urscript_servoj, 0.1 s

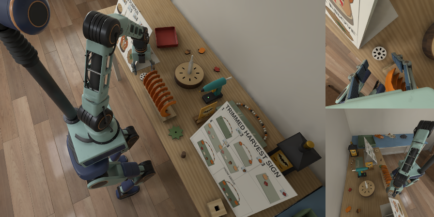R joints -27 21 15 118 -8 42 -21, 353 266 67, 1 1 -100, 92 -39 0, 84. Torso joints 285. Base. Camera 88 -495 1061, 22 43 -87, 89 -45 0
servoj([-0.4678, 0.3661, 0.2558, 2.0569, -0.1379, 0.7253, -0.3638])
rq_move(100)
set_torso([0.285])
set_base([0.000, 0.000, 0.0000])

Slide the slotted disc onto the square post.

servoj([-0.4713, 0.3763, 0.2539, 2.0538, -0.1413, 0.7186, -0.3594])
